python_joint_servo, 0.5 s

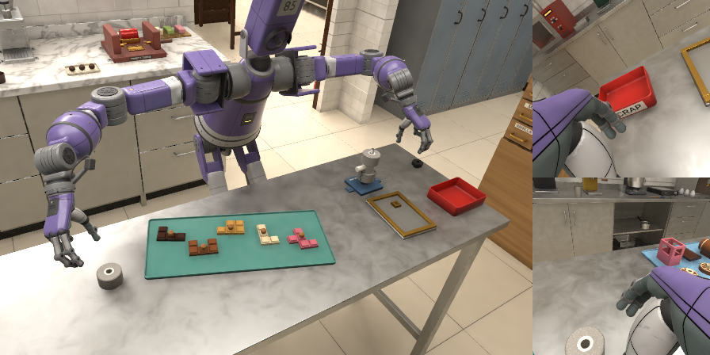R joints 109 88 -78 57 111 -49 11, 493 -667 95, 30 36 -88, 76 -65 0, 70, tips 15 4 124, 24 89 126, 7 89 125, -10 40 67. L joints 142 90 -102 119 68 -73 48, 470 410 115, 0 0 -100, -96 -30 0, 70, tips 15 -4 124, 24 -89 125, 6 -89 125, -10 -40 66. Torso joints 379. Base. Camera 1281 -691 833, -68 44 -58, 49 87 8
right.servo_j([1.904, 1.536, -1.367, 0.988, 1.930, -0.863, 0.184])
right.gripper.move(0.070)
right.move_thumb(0.015, 0.004, 0.124)
right.move_index(0.024, 0.089, 0.126)
right.move_middle(0.007, 0.089, 0.125)
right.move_ring(-0.010, 0.040, 0.067)
left.servo_j([2.477, 1.577, -1.781, 2.074, 1.180, -1.272, 0.840])
left.gripper.move(0.070)
left.move_thumb(0.015, -0.004, 0.124)
left.move_index(0.024, -0.089, 0.125)
left.move_middle(0.006, -0.089, 0.125)
left.move_ring(-0.010, -0.040, 0.066)
torso.move(0.379)
base.move(0.000, 0.000, 0.000)

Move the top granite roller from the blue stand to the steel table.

right.servo_j([1.905, 1.536, -1.366, 0.987, 1.930, -0.865, 0.183])
right.move_middle(0.006, 0.090, 0.125)
left.servo_j([2.616, 1.348, -1.749, 2.164, 1.333, -1.396, 0.948])
